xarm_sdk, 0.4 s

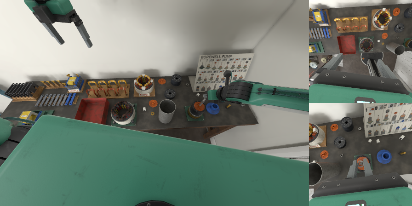R 510 -234 248, 49 14 -86, 27 -96 0, 20. L 460 386 525, 0 0 -100, 0 -100 0, 110. Base. Camera 121 13 748, 49 9 -86, 18 -98 0
right.set_servo_cartesian([510.5, -234.2, 247.7, 179.9, -30.6, 15.8])
right.set_gripper_position(152)
left.set_servo_cartesian([460.4, 385.7, 525.2, 179.9, 0.1, 0.1])
left.set_gripper_position(850)
base.move(0.0, 0.0, 0.0)

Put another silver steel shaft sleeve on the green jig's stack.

right.set_servo_cartesian([510.6, -234.3, 241.9, 180.1, -30.6, 15.6])
right.set_gripper_position(83)
left.set_servo_cartesian([459.9, 385.0, 525.5, 179.9, 0.0, 0.1])
base.move(0.1, -0.2, 0.0)
